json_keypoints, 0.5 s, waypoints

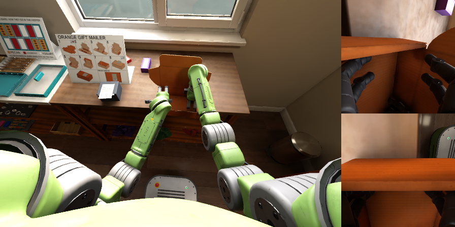R 584 -84 17, 0 1 -100, -100 2 0, 83, tips 18 -49 146, 18 50 146, -18 53 147, -18 -50 147. L 591 83 65, 74 4 -67, 66 7 74, 85, tips 19 50 147, 18 -51 147, -18 -50 147, -18 50 146. Base. Head 4 59. Camera 96 3 697, 52 4 -86, 8 -100 0
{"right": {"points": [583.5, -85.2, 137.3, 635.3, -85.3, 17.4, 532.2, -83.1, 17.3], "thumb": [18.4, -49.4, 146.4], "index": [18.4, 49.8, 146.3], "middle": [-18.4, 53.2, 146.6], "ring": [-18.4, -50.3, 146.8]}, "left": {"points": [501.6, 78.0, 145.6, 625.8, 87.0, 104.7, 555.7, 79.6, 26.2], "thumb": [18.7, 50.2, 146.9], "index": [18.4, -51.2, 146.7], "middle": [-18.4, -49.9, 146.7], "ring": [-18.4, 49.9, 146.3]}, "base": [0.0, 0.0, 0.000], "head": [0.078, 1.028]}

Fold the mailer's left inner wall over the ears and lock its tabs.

{"right": {"points": [582.3, -87.6, 123.8, 626.3, -88.5, 3.7, 537.9, -86.9, 3.8], "thumb": [18.4, -50.2, 146.2], "index": [18.4, 41.8, 148.3], "middle": [-18.4, 49.2, 146.5], "ring": [-18.4, -55.9, 146.7]}, "left": {"points": [503.8, 92.1, 143.3, 627.9, 100.7, 101.3, 555.8, 97.4, 22.9], "index": [18.4, -52.7, 146.2], "middle": [-18.4, -50.7, 147.1], "ring": [-18.4, 50.2, 146.3]}, "base": [0.0, 0.2, 0.001], "head": [0.078, 1.026]}
